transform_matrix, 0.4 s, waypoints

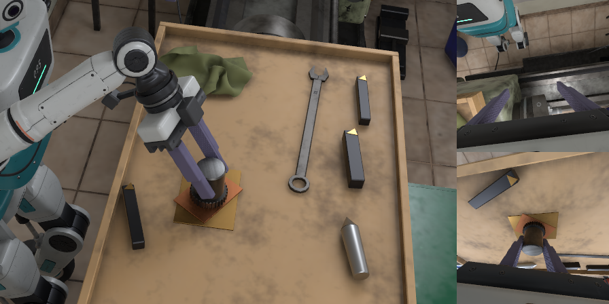R 565 -352 1319, 51 -14 -85, 26 96 0, 48. L 406 241 1292, 0 0 -100, 0 100 0, 128. Camera 615 -1110 2221, -2 67 -74, 99 11 7
right matrix: -0.820 0.264 0.508 0.565 0.226 0.964 -0.137 -0.352 -0.527 0.003 -0.850 1.319; gripper: 0.048
left matrix: -1.000 0.000 -0.001 0.406 0.000 1.000 0.000 0.241 0.001 0.000 -1.000 1.292; gripper: 0.128

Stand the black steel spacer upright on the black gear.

right matrix: -0.819 0.264 0.509 0.564 0.226 0.965 -0.137 -0.352 -0.527 0.003 -0.850 1.319; gripper: 0.077
left matrix: -1.000 0.000 0.000 0.406 0.000 1.000 0.000 0.241 0.000 0.000 -1.000 1.292
